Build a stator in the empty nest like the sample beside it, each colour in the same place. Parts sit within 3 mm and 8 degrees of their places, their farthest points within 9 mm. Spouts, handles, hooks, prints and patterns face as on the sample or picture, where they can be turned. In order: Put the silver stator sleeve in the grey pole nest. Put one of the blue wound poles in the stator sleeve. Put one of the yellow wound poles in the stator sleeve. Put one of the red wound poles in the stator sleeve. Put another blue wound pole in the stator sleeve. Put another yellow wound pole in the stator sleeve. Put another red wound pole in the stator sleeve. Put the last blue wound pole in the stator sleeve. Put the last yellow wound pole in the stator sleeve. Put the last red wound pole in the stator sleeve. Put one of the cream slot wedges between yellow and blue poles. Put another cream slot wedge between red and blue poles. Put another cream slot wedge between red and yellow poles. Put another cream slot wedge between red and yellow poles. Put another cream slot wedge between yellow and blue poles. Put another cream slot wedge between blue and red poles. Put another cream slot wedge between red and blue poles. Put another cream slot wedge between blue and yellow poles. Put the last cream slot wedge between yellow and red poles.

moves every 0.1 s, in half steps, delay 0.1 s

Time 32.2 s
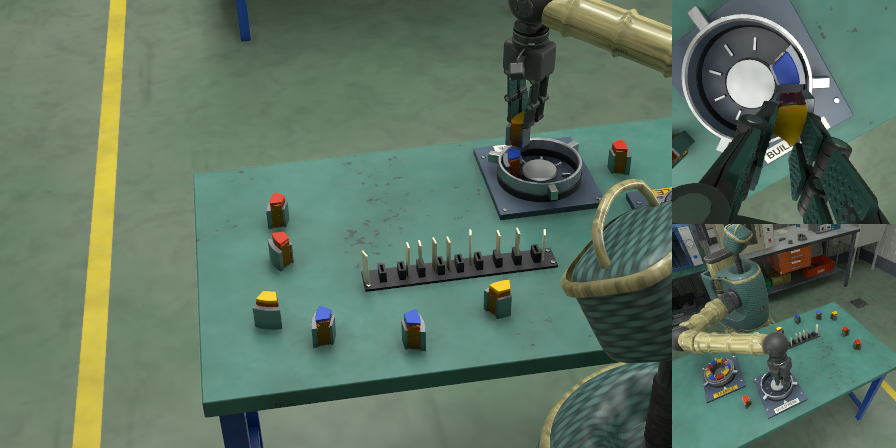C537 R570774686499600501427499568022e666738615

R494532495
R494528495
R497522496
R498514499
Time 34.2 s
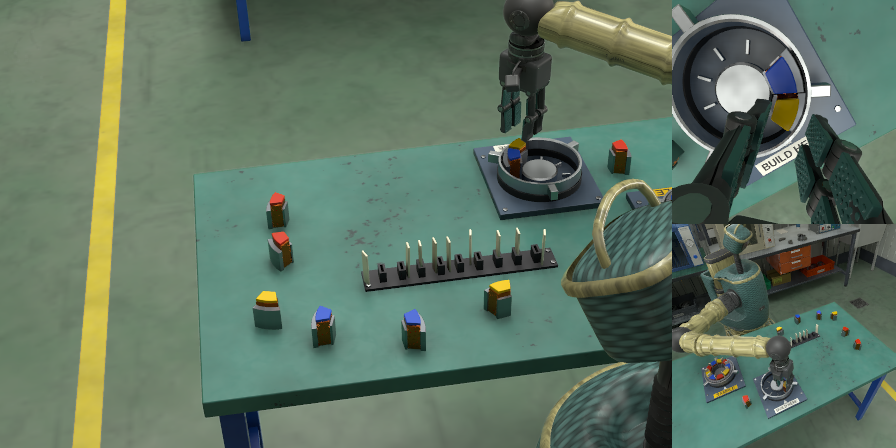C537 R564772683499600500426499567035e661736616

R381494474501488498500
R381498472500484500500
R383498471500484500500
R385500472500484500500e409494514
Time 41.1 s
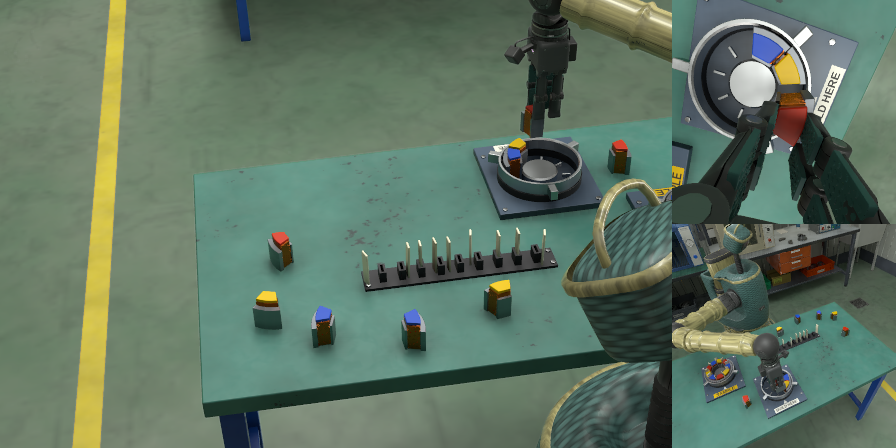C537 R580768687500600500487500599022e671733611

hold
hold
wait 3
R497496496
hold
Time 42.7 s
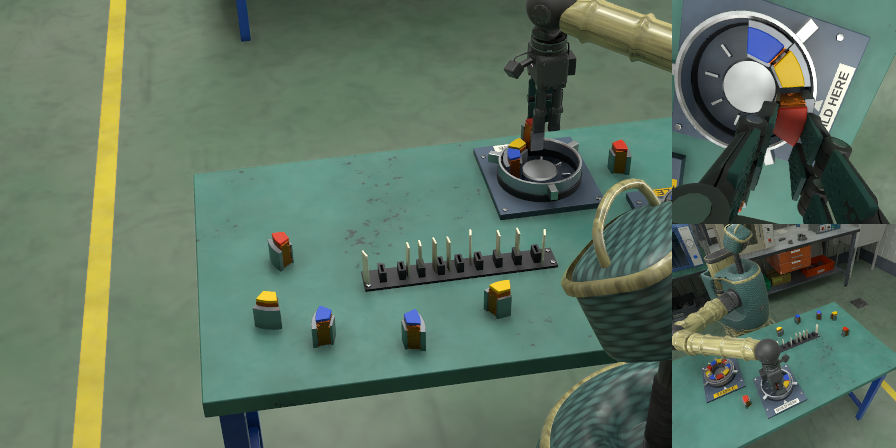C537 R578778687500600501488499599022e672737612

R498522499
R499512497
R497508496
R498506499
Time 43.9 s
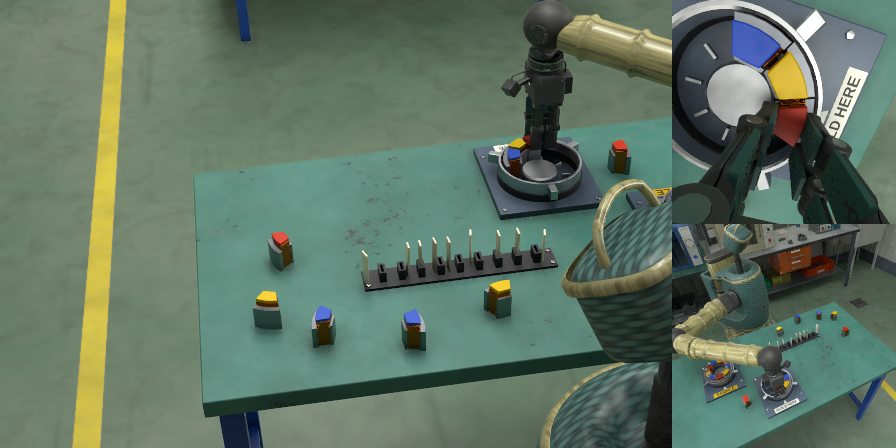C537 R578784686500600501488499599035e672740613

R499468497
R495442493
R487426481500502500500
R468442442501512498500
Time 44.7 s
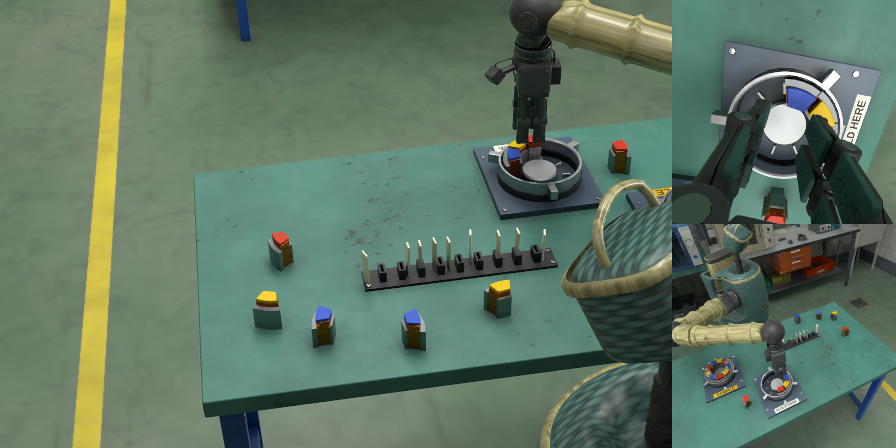C537 R565769663500600502511498599035e671730609

R439500391497542501500
R436502392497542501500
R439502391498540499500
R437504390498540499500
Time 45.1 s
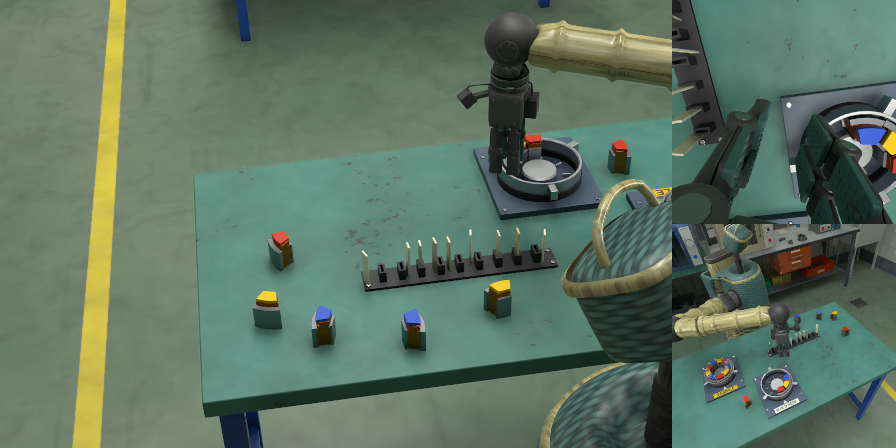C537 R552769639501600501541499591035e667724608

R436506392499542502500
R439506391499542502500
R439506391497542501500e454462494
R437508390497540501500e446460492
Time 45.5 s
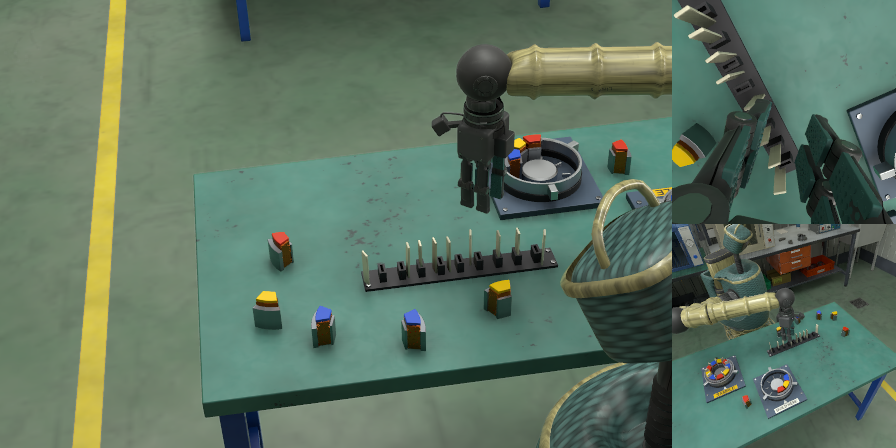C537 R538770615501600501567499574035e658714606

R436508392500540500500e442454488
R437508390500542500500
R439510391497542501500
R438512393497542501500
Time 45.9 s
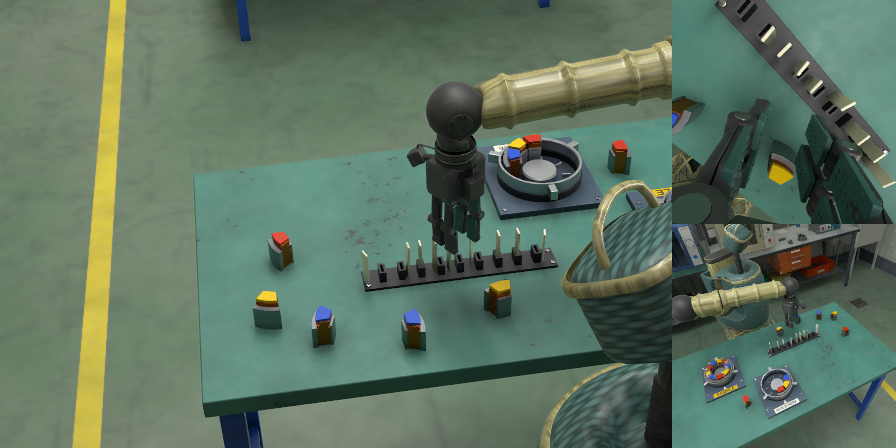C537 R527772594501600501585499553035e644703602

R440514394499540502500
R445516403499536502500
R453516418499532502500
R467516444497524501500e451478486
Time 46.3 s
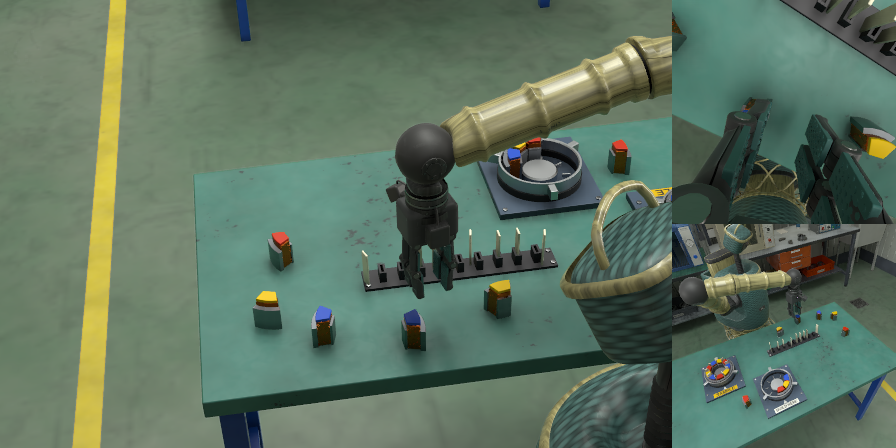C537 R515775572501600501596499527035e628692594

R480514468497514501500e471492495
R491510487e487498498
R498504495500502500500e497502501
Re499502502
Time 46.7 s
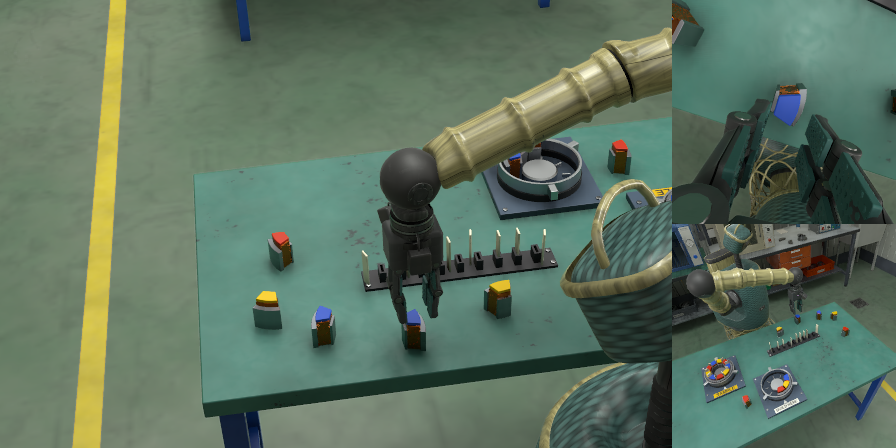C537 R511778566500600500598500518035e624691593

hold
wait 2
R500500500
R502500501
hold
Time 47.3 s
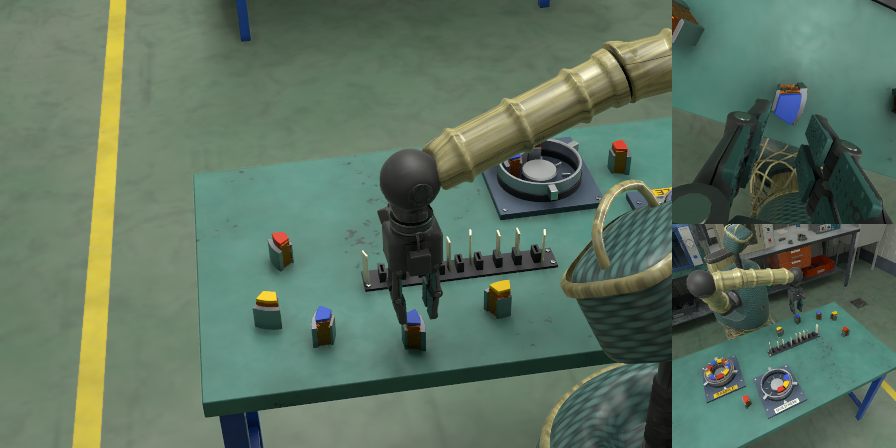C537 R511778566501600500598499518035e624691594

R500500500
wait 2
R498508499
R497518501
R497532501
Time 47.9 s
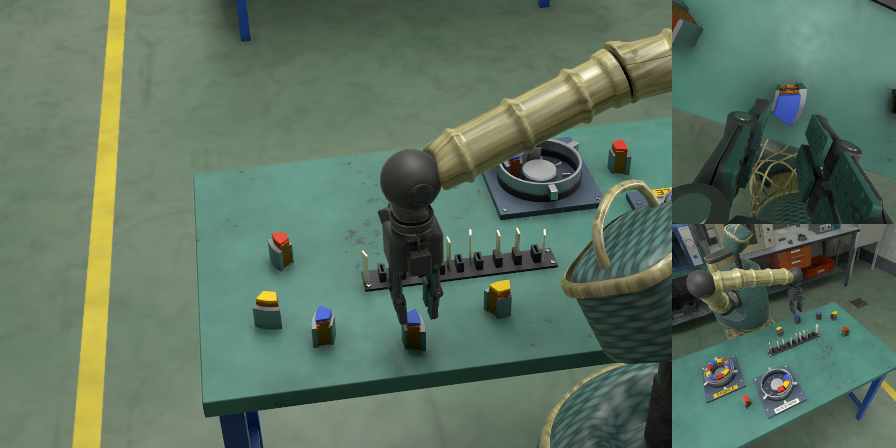C537 R511779566501600500598499518035e624691594

R498540499501500503500
R498536499
R500522500
R500510500
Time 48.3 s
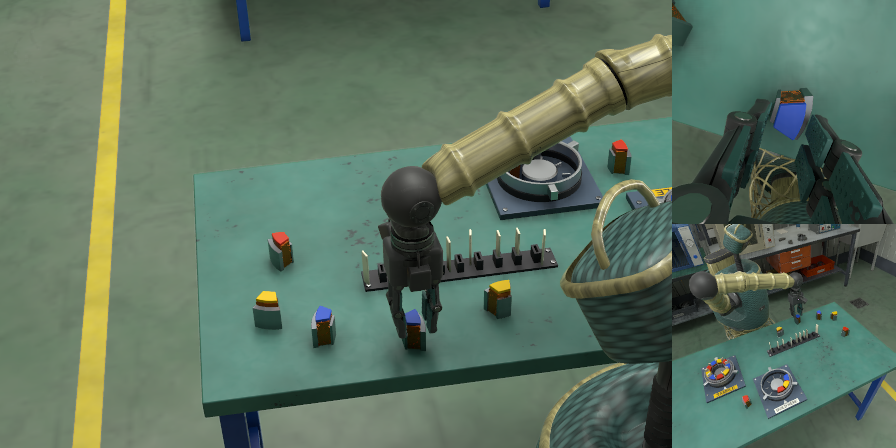C537 R511787566500600500598500518035e622693596

hold
hold
R500500500500500500465
hold
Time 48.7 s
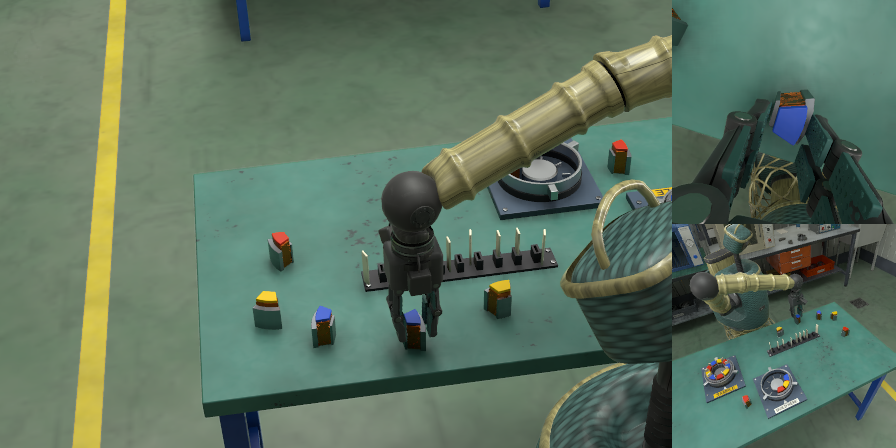C537 R511788566499600500598500518034e622693596

hold
hold
R498496499
R498486499
R501470503
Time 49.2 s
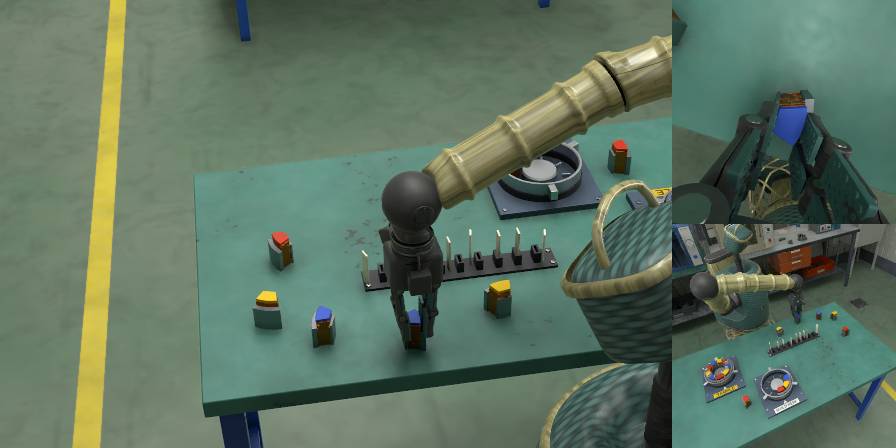C537 R511787566500600500598500518022e622693595

R512450517500496500500
R527434537500494500500
R543436563500490500500
R556446582501482498500
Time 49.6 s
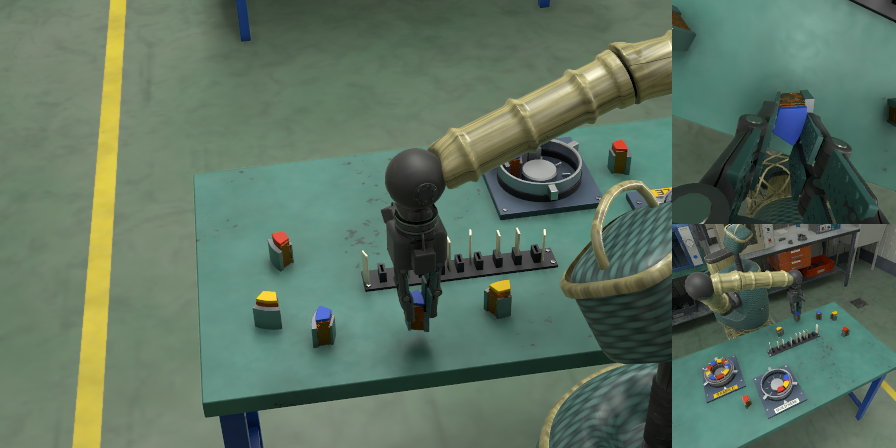C537 R516774575499600500597501523022e633693596

R562458594501480498500
R564468597500480500500e581546521
R566476598500480500500e576550521
R567480601503478499500
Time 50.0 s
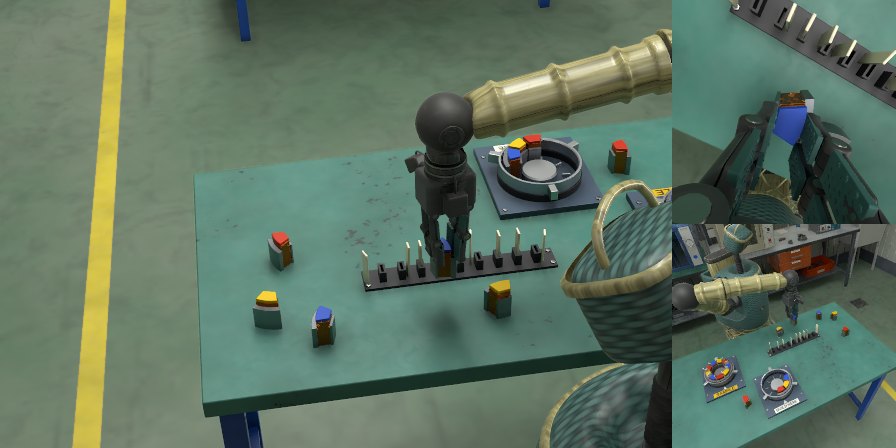C537 R530767596499600499593501537022e651703600

R567484601503478499500
R567488601501478498500
R566490603501480498500
R566494603503480499500
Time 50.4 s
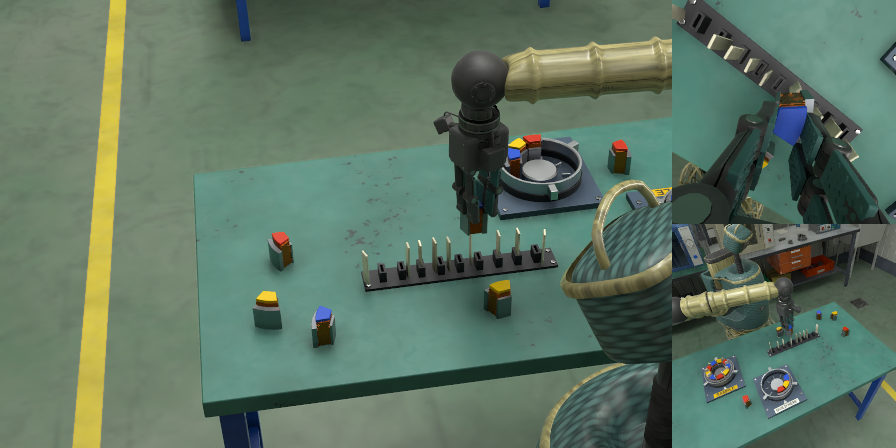C537 R543764616500600499586500550022e664712602

R567494601502478501500e547546509
R567496601502478501500
R567498601501480498500
R567500601501480498500
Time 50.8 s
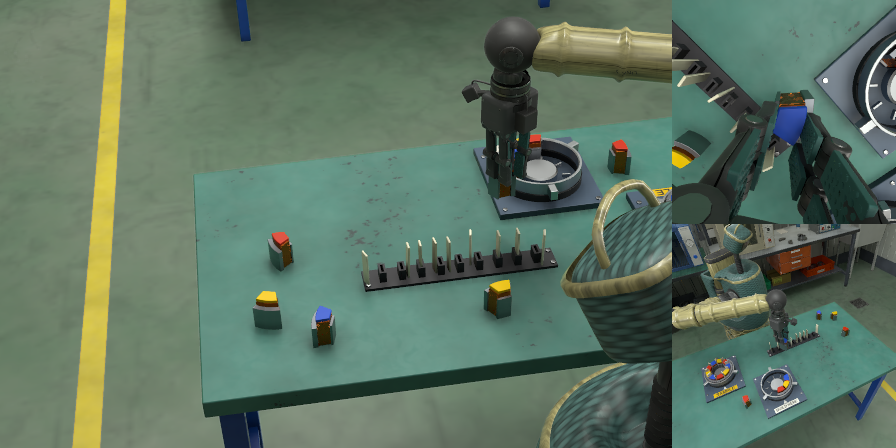C537 R558764638499600500577501563022e673721604

R567500601503478499500
R566502603503478499500
R566504603503480499500
R563508599503480499500
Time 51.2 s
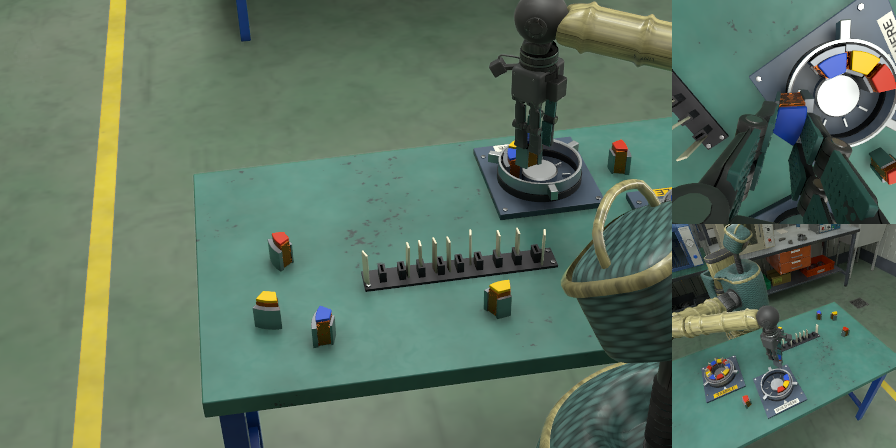C537 R575765664500600500565500576022e678727605

R558508588502480501500
R549508574503484499500
R533510551503490499500e500518509
R518508528503494499500
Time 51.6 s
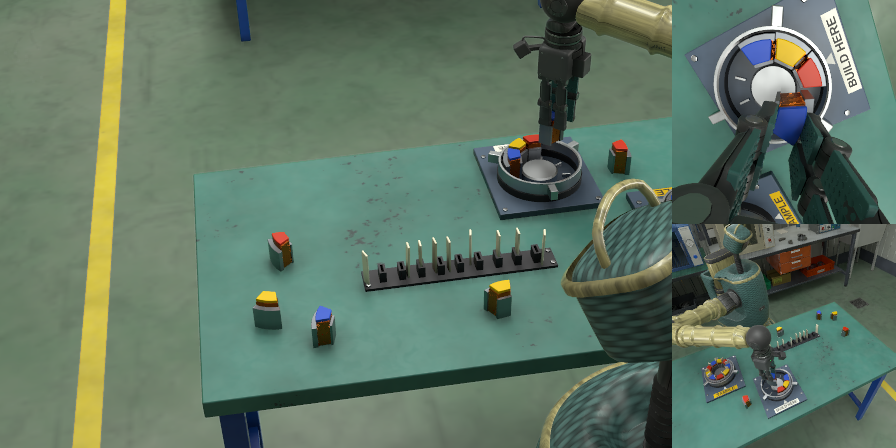C537 R586767680500600500556500583022e678731606

R507502512
hold
R496496498500498500500
hold
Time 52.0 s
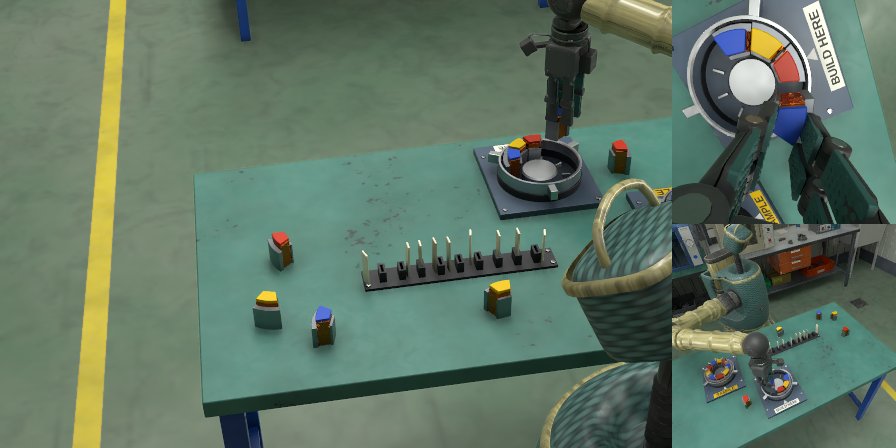C537 R587768682500600500554500584022e678732607

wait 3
R499496497
hold
R499496497
hold
hold
R497504496
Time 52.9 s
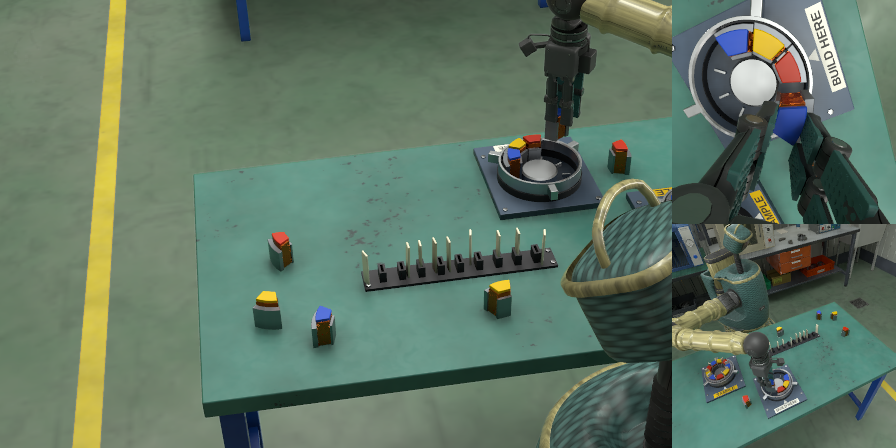C537 R587768682500600500554500584022e678732607

R497512496503500499500
R499522497
R499528497
R496532503
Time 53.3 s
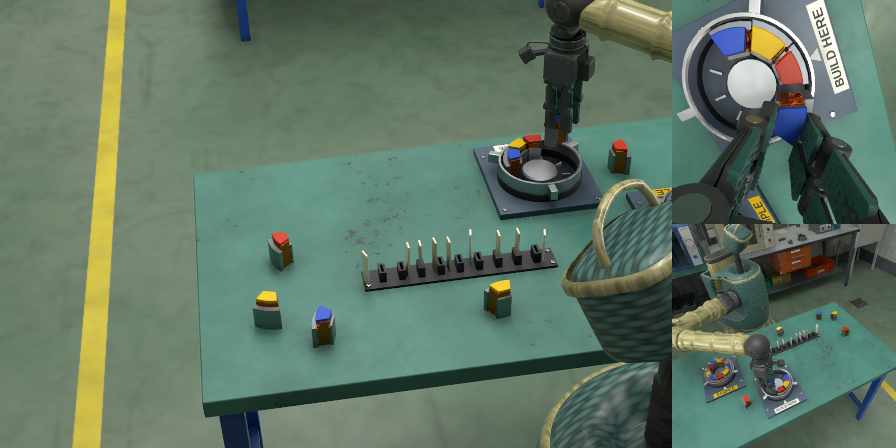C537 R586774681501600501554499584022e679734607

R496532505
R496528503
R498522499
R499516497
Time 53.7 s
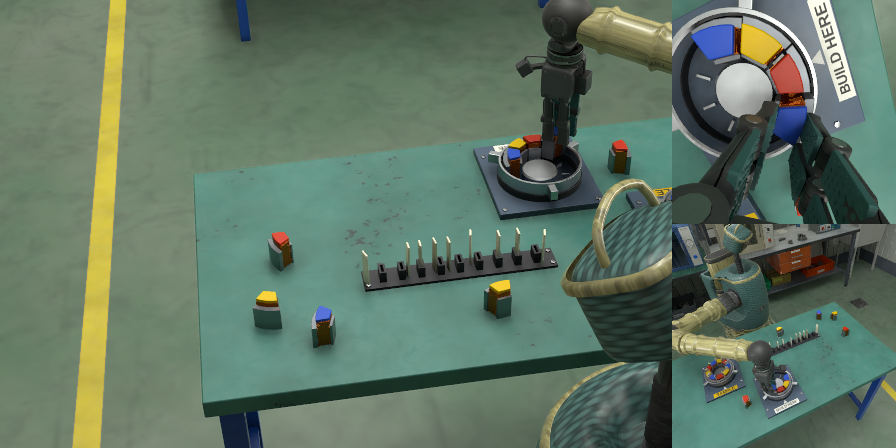C537 R586780682501600501554499584022e679736608

R499510497
R498506499
R498506499
R499506497
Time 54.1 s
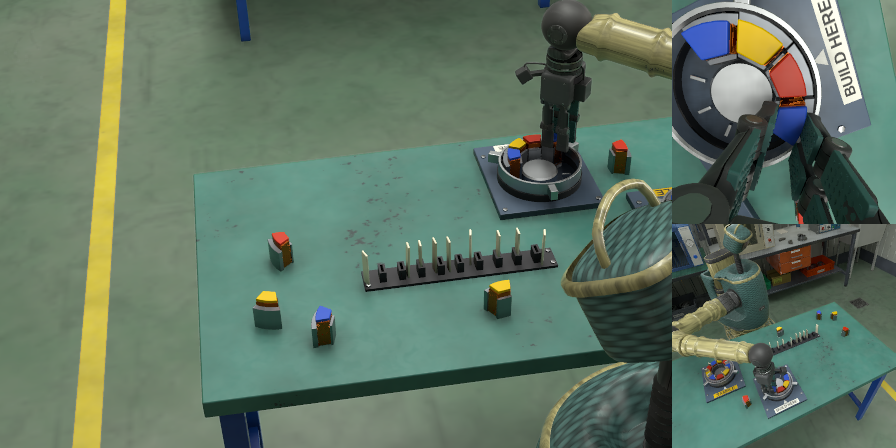C537 R586783682501600501554499584022e680737608

R501506498
hold
R498498499
hold
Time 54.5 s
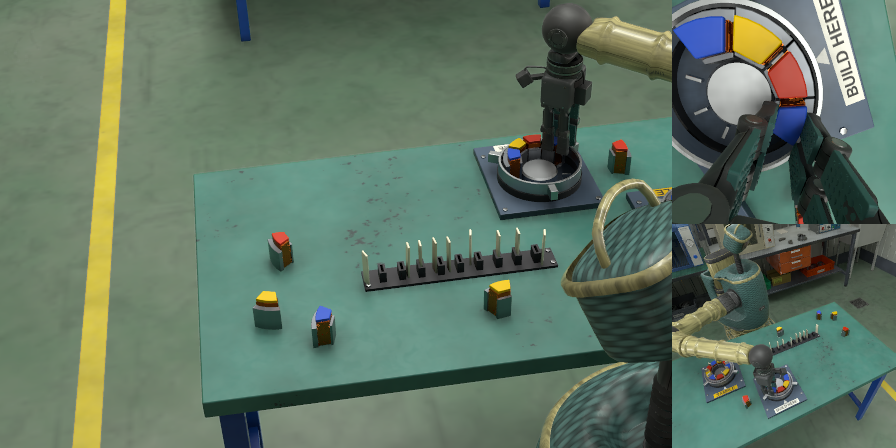C537 R586784682501600501554499584022e680737608

hold
R499498497500500500512
R497496496
R497484496
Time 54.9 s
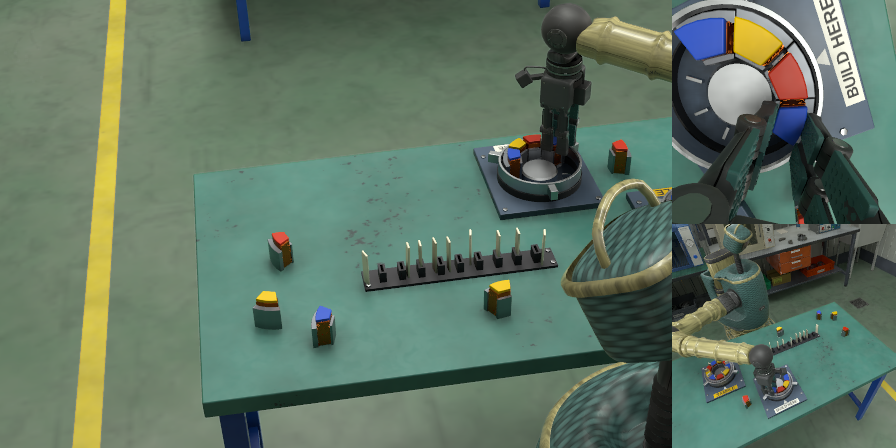C537 R586784682501600501554499584035e680737608

R498472499
R499448497
R494432488500498500500
R480448448500492500500
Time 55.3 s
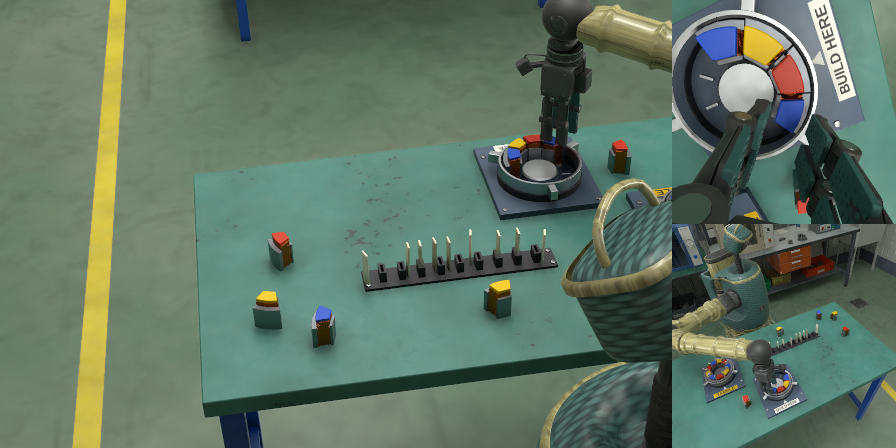C537 R585772680500600501553499585035e679733607

R465474410500484500500
R459490392500476500500
R458496389498470499500
R459500387498470499500e512502494
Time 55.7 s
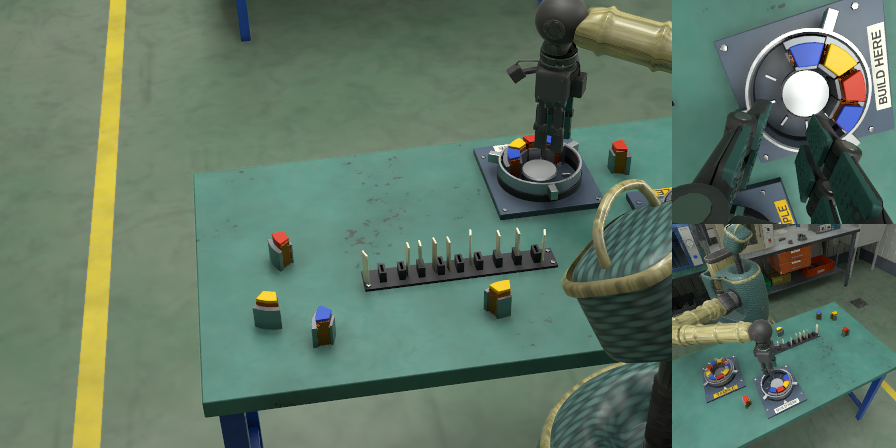C537 R576770657501600502536498593035e683731604

R459502387498470499500
R458504389497468501500
R456504388497468501500
R458504389497468501500
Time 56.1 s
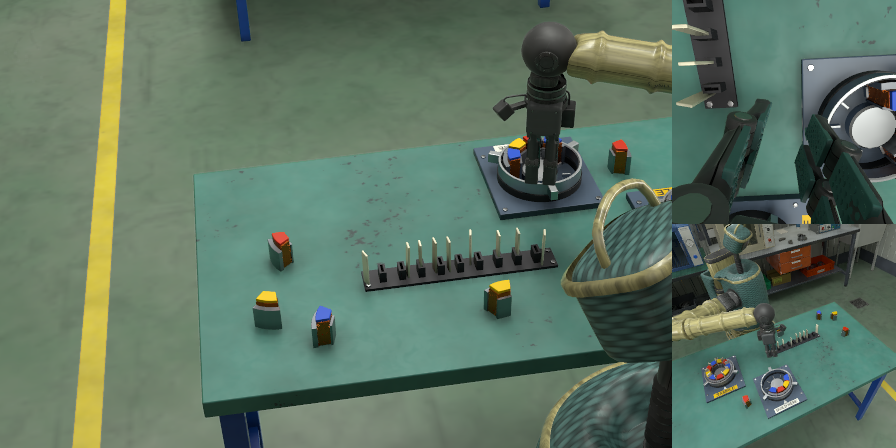C537 R568771635500600502516498599035e683730603

R458508389497468501500
R458510389497470501500
R458510389498470499500e475484506
R458510389498468499500e467482509
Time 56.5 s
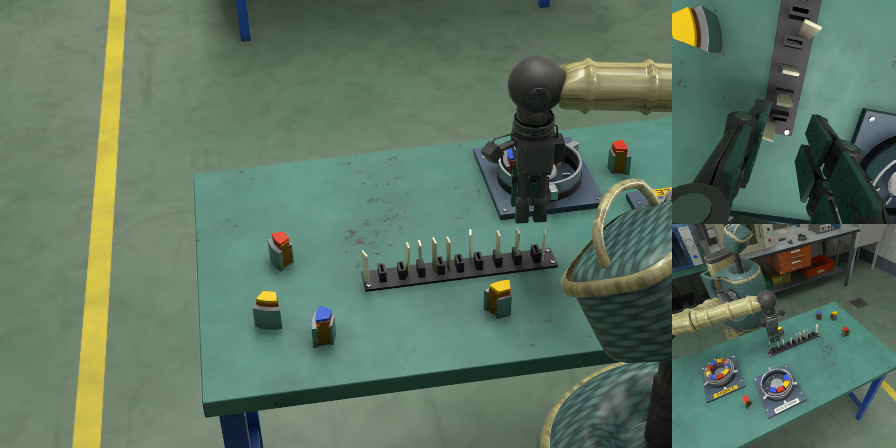C537 R559773608500600502490498599035e679726603

R459512392496468500500
R463516405496472500500
R471518422497478501500
R479516446497484501500
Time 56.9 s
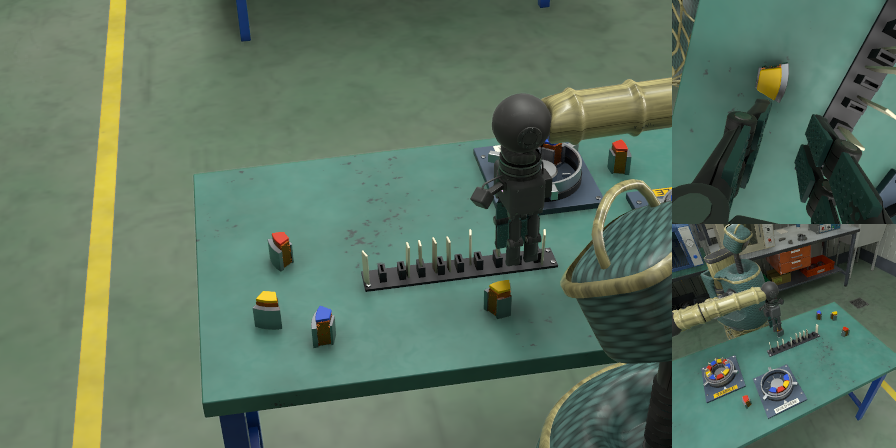C537 R552776591500600501472499596035e671721605

R488514470497490501500
R493510486
hold
hold
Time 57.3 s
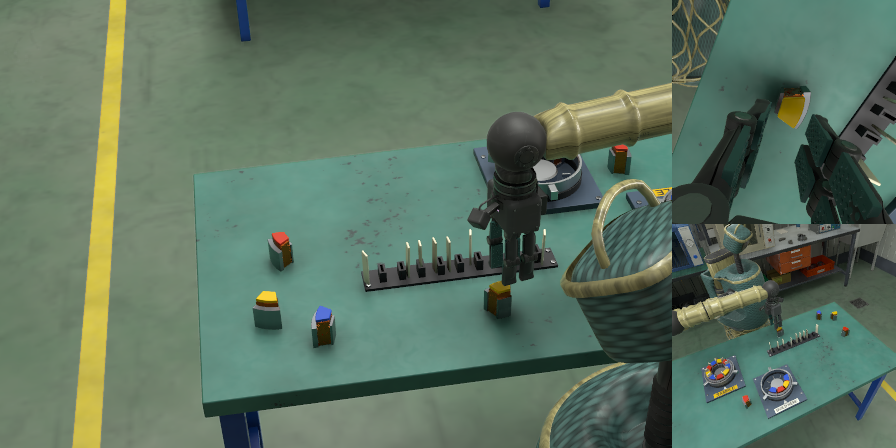C537 R551778586500600500468500595035e669721605

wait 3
R500500500
R499502502
hold
hold
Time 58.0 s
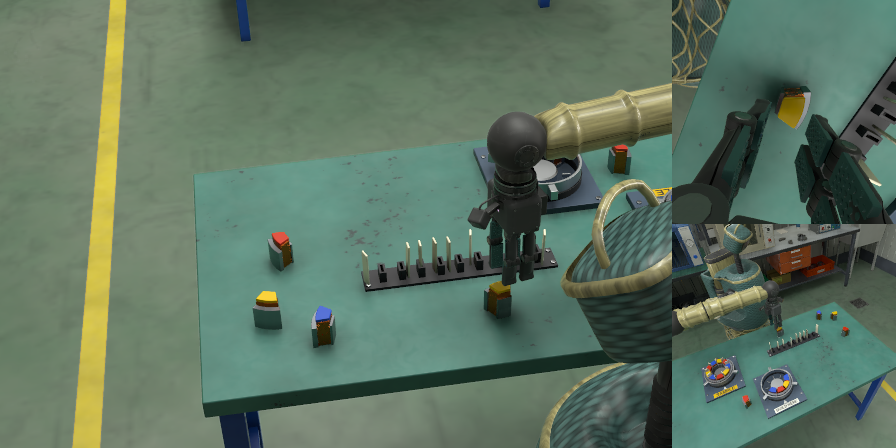C537 R551778587500600500468500595035e670721605

hold
R500508500
R499518502500502500500
R497530501502504501500
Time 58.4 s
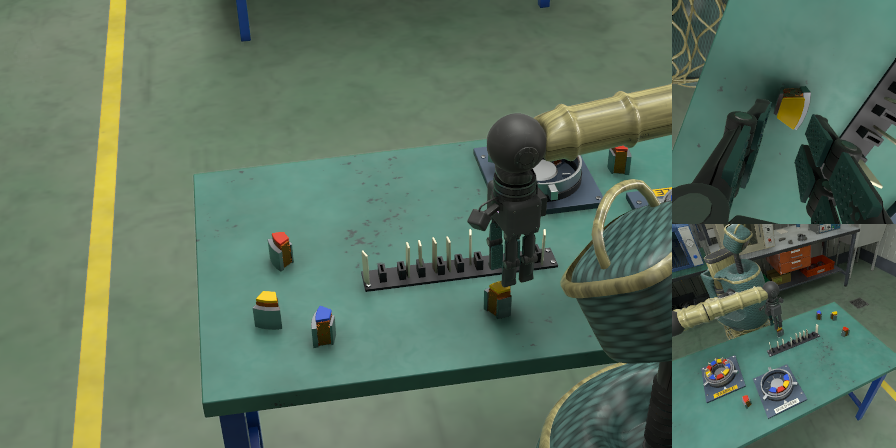C537 R551780587500600500469500595035e669722606

R497540501
R500534500
R500522500
R499510497
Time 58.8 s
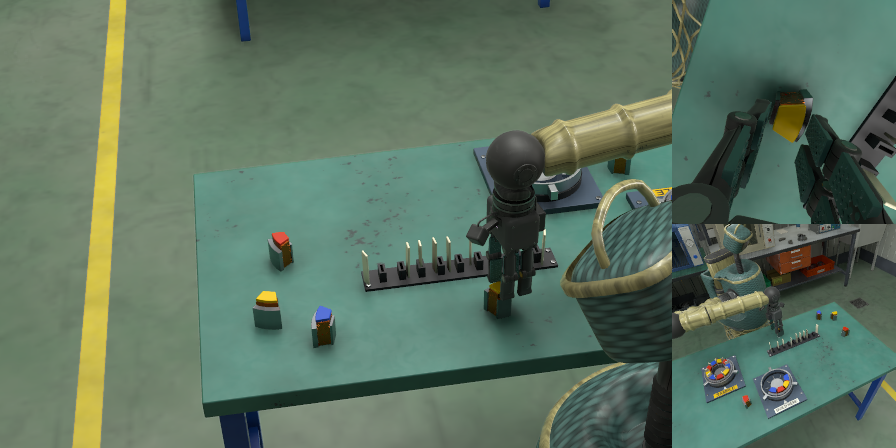C537 R550787587499600501470499595035e669724607

hold
R500500500
hold
hold
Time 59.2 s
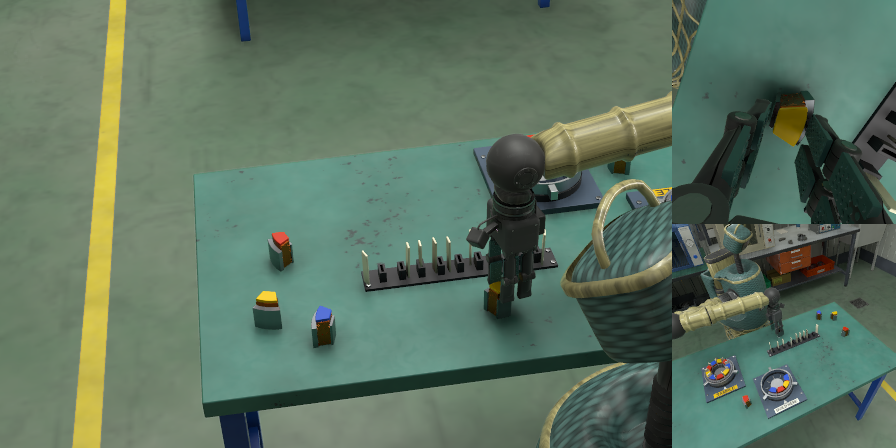C537 R550788587499600501470499595035e669724607

hold
R498500499500500500465
hold
hold
hold
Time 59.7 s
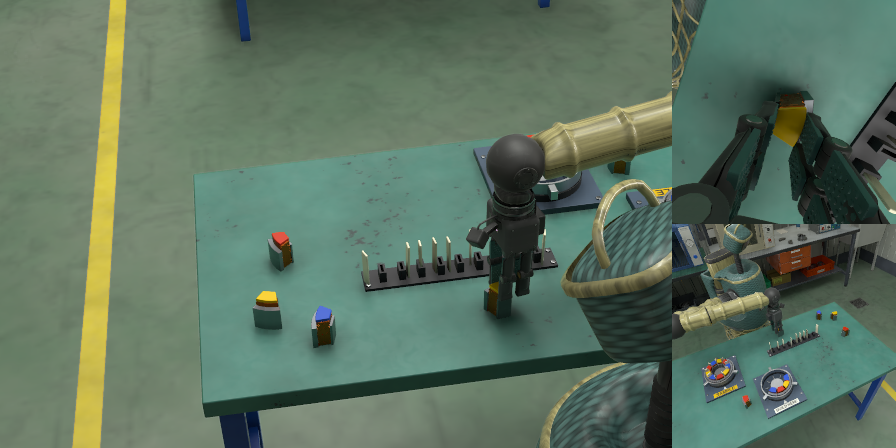C537 R550788587499600501470499595022e669724607

R501492498
R500480500
R502458505500506500500e505494494
R507436514500514500500
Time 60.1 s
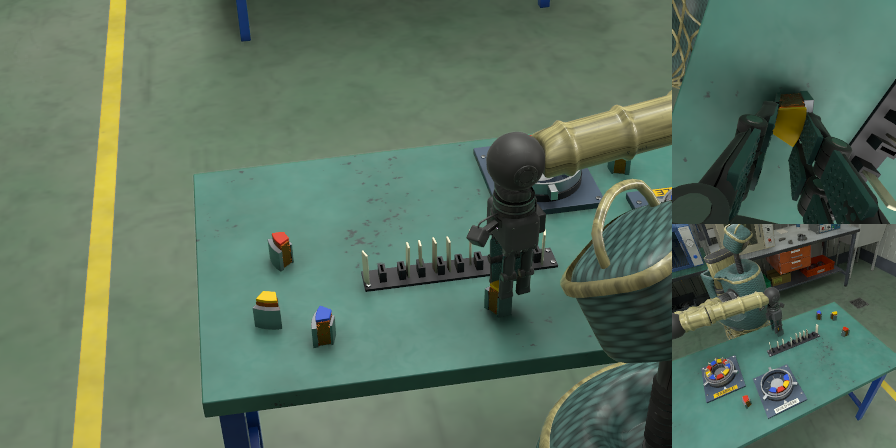C537 R551785587500600501470499596022e670723606

R515424534500524500500
R524424556500538500500
R533434575500546500500
R540450588503548499500
